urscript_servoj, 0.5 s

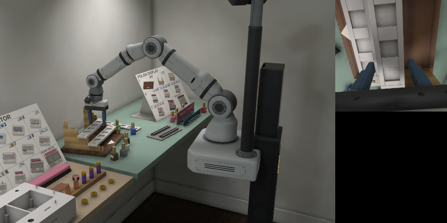R joints 3 48 78 0 54 -97, 705 -30 98, 0 0 -100, 100 9 0, 62. Torso joints 522. Camera -242 1734 807, 29 -90 -31, -95 -31 1
servoj([0.0450, 0.8462, 1.3548, -0.0032, 0.9423, -1.7003])
rq_move(112)
set_torso([0.522])

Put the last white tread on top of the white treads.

servoj([0.0556, 0.8103, 1.3536, -0.0032, 0.9801, -1.6585])
rq_move(101)
